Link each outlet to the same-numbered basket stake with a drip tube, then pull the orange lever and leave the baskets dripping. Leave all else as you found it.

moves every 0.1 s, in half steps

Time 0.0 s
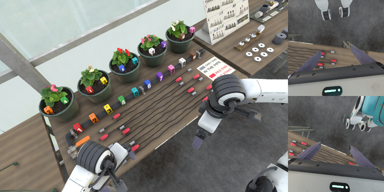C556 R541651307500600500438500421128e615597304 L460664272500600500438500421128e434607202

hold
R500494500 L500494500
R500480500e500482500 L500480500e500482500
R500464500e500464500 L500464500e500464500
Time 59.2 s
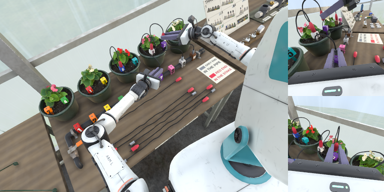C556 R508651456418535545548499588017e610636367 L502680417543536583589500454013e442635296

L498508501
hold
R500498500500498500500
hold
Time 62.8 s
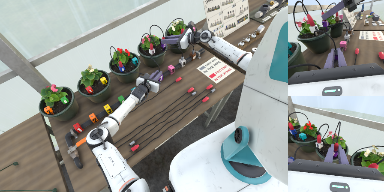C556 R508659458418534546549500587017e608640366 L501687418542534584589501455013e444641296

hold
hold
hold
hold
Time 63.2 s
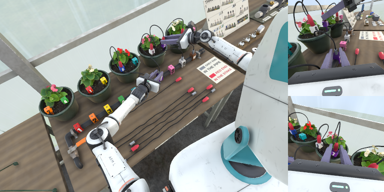C556 R508659458418534546549500587030e608640366 L501687418542534584589501455026e444641296

R505498497 L496498493
R521492488 L489492477
R534488478501500497500 L484488461498500504500
R538488473499496491500 L488484451493502508500
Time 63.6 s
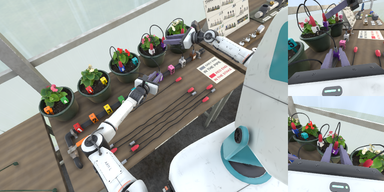C556 R513657454419536546549499587030e615639366 L499685412541536583589502455026e440643290

R538490471502490483500 L491484445488504512500
R544496465501484474500 L488486440481506516500
R548502458501482469500 L487490434476508519500
R547506457501482467500 L483490431474508520500
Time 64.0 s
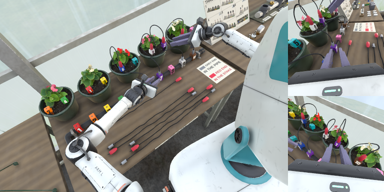C556 R523656446423551538538489592030e624634365 L496681398539553575587506450026e432635284

R545510455500482465500 L482494429473508521500e474432483
R544512453501480467500 L481494428473508521500e480436486
R547516454501480467500 L478494427473508521500e485446486
R547520454501482467500e510488501 L477496428474508520500e486452485
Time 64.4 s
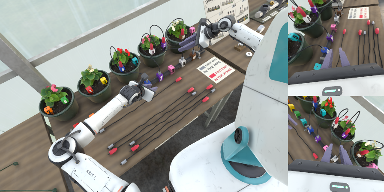C556 R532659437432567529523481596030e629628365 L492680384534570563583509445026e427622280

R543520454501482467500e516480495 L475496429474508520500
R544522453501482467500 L475498429473508521500
R545520455501482467500 L475498429474508522500
R545524455500482465500 L474500427474508522500
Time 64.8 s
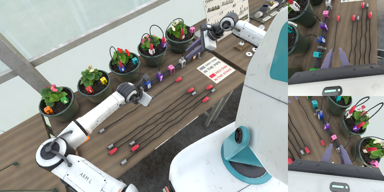C556 R543664426450584522502476597030e633624364 L485679367524586545578511438026e425613277

R544524456500482465500 L472500428474508520500
R544526456501482467500 L472500428474508520500
R544526456501482467500 L470500429473508521500
R545526458501482467500 L470502429474506522500
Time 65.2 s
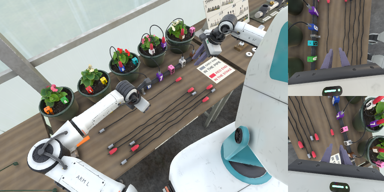C556 R553669416470594517482477596030e634622363 L479679351512596526572510431026e424607275

R543528459501482467500 L472504428474506522500
R543530459500482465500 L469504428474508520500
R541530460501482467500 L470506429474508520500
R541532460501482467500 L470508429475506521500
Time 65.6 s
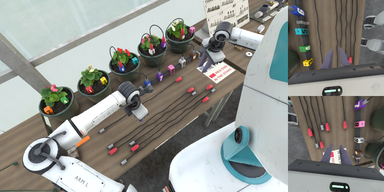C556 R561675408490598516466481592030e634621363 L473680337499599510567508427026e424603274

R542534461501482467500 L470512429474508522500e510480508
R539534463501482467500 L470514432473508521500e508486509
R537536464500484468500 L471520434474506520500e506496510
R535536468500484468500 L474526439477506520500
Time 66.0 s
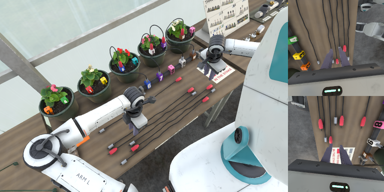C556 R570682400512598517450491586030e633621364 L466683322483598492562504422026e426601275

R530534476502484471500 L479528448478506518500
R520528483501488478500 L485526462482504513500
R515520489499494487500 L490518478489504509500
R506510494499498494500 L495510491
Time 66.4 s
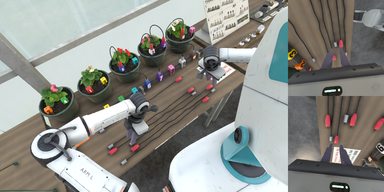C556 R575689396527594520442500581030e630623365 L462689313472594480559500419026e427602279

hold
L500500500
R500500500500500500500
hold
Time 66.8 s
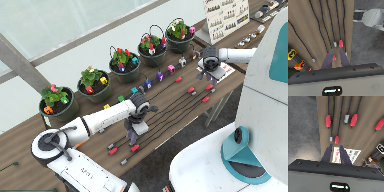C556 R575689396528594520442500581030e630623365 L462689313472594480559500419026e427602279

hold
R500528504500498500500 L500528500500500500492
R500554507 L499556503
R499562505e496514500 L499562503
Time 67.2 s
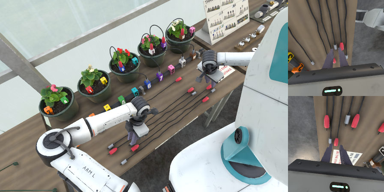C556 R575697396528594520441500581030e629626365 L462697313472594480559500419018e427606281

R499552503e496510500 L500550500
R498530504e496510500 L498530501
R496512505 L499512503
R498512504500500500500 L499510503
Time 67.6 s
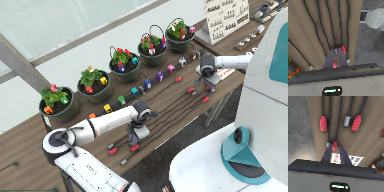C556 R575703397528594520441500581030e628627365 L462702313472594480559500419018e428610282

R500514500 L500512500
R500508500 L500508500
L500504500
hold
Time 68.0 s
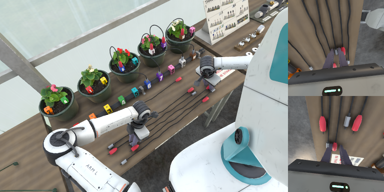C556 R575703397528594520441500581030e628628365 L462704313472594480559500419018e428610282

R500506500500500500470 L500504500500500500482
hold
hold
hold
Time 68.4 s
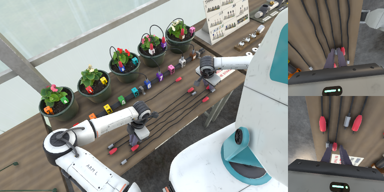C556 R575703397528594520441500581020e628628365 L462704313472594480559500419013e428610282

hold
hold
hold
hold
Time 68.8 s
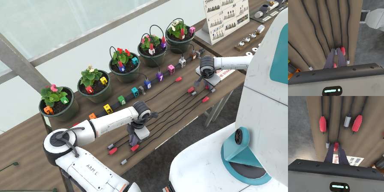C556 R575703397528594520441500581017e628628365 L462704313472594480559500419013e428610282

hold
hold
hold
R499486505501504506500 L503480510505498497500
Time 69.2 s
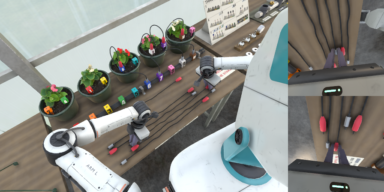C556 R575703397527594520441500581017e628628365 L462703313472594480559500419013e428610282

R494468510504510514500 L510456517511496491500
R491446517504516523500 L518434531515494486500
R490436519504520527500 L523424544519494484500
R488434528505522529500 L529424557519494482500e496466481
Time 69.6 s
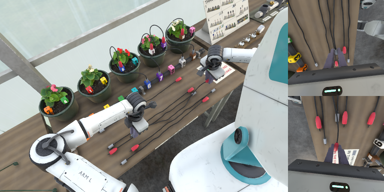C556 R573693401515597521451489587017e634625363 L466691320481598490562504421015e426605277

R488436535505524529500 L530430563521494481500e499472487
R488438539505524529500 L531434570522494482500e501480495
R487440542506522531500 L533440573522494482500e506484503
R487442545506522531500 L536444578522494482500
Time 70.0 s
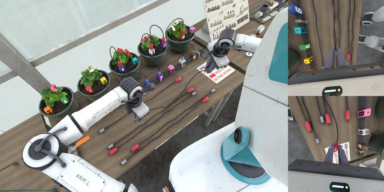C556 R570678410494597525474475593017e640621360 L474674337497600507567507426013e426600276

R487444549505522529500 L537448583522494482500
R485446553507522528500 L538452585521494481500
R486448555507522528500 L539456586521494481500
R487450556508522530500 L539460586522492482500
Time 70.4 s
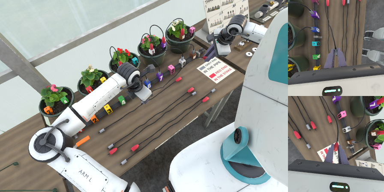C556 R567667420480593530494468595017e642620359 L481665353509597521571509430013e429599280

R486452559506522531500 L540464588522492482500
R485456562506522531500 L541468590522494482500
R483458563507522528500 L540472592522494482500
R486460564507522528500 L541476594524494481500e520510530
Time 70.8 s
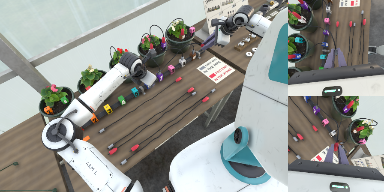C556 R564656435464584540520465591017e642619359 L492657376521590538576509436013e433601287

R485460566506522531500 L541478594524494481500
R486464568506522531500 L542482591522494482500
R485466569508522530500 L543488593522492482500
R487468570507522528500 L543496593524492481500
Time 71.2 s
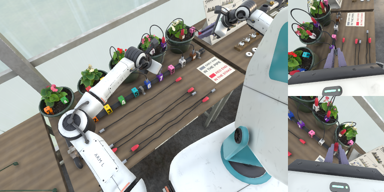C556 R561649449455574549540468586017e639620361 L500653394530581551580509441013e440604296

R487470573507522528500 L543500593524494481500
R488476574508524530500 L542508591524494481500
R488480574506524531500 L542518589522492482500
R489484573506522531500 L542530584522492482500
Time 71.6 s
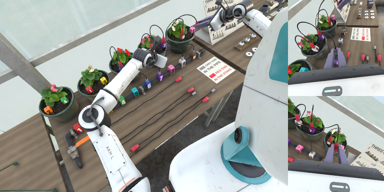C556 R558643467449559562563477574017e633622364 L511656416538564567584506447013e448613304

R488492574508522530500 L541540578524494481500
R488502574508522530500 L538556566525494483500
R488512572507522528500 L534568554523492484500
R493528560507522528500 L528576537522492482500
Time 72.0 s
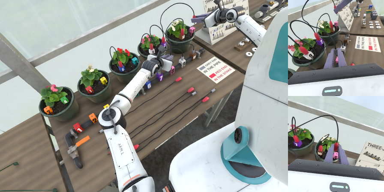C556 R556644481448546572577488563017e624626366 L518666428541549577587504451013e458627309

R496540544506522526500 L521576520520494483500
R498540524505518520500 L511564507516496488500
R499530510504512514500 L506546499511496491500
R499516503502504508500 L503524498
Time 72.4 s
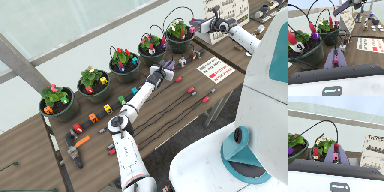C556 R556652488451535580585500552017e622633366 L521681431542535584589500455013e462641308

hold
hold
hold
hold
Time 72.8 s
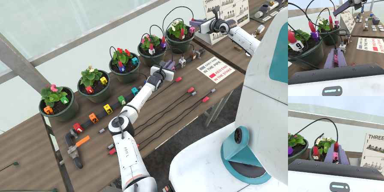C556 R556652488451534580585500552017e621633366 L521681431542535584589500455013e463642307

hold
hold
R506506503500502500500 L499508498500502500500
R515512505 L494514501e500462512
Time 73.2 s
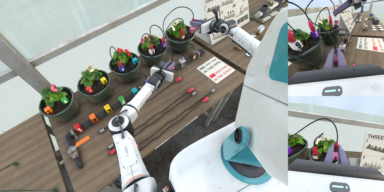C556 R556653488452534581586500551017e621633366 L521682431543534584589500454013e463641308

R511516503500502500500 L492514502502502499500e504460514
R505514501e502498499 L494512501500500500500e503476510
R498512501 L499512503e509510499
R499510503 L502510503e508536493
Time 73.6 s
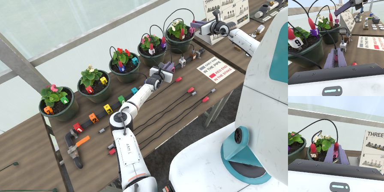C556 R557656488452534581586500551017e622634366 L520684432543534584589500454013e464637310

R498516501 L502518499e505544488
R500518500 L498524497e505538488
R502518499 L497524495e502524492
Le501510497
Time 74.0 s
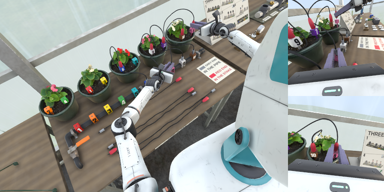C556 R557656488452532581586500551017e621635366 L520685432543531585589501454013e465644308

hold
hold
hold
L497530495
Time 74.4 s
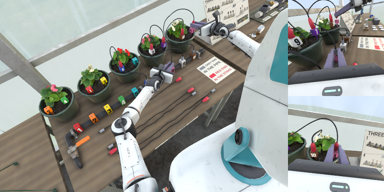C556 R557656488452532581586500551017e621635366 L520685432543531585589501454013e465644307

L496536493
hold
hold
hold
